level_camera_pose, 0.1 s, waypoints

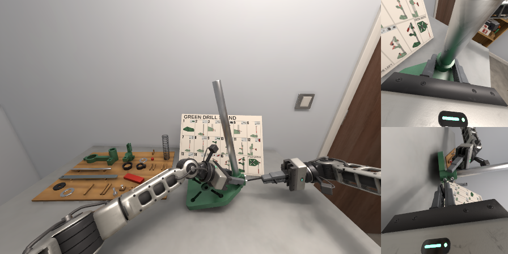R 281 351 373, -96 27 6, -27 -96 -6, 4. L 176 354 385, 89 39 23, 28 -9 -95, 38. Base. Head -5 21. Camera 448, 0 36 93, 100 0 0
R570588343404527506473404494004 L544588346589539523528491405038 B500500500 E500500

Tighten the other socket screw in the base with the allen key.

R572587343404527506472405488000 L544588346590538523528491404001 E504500
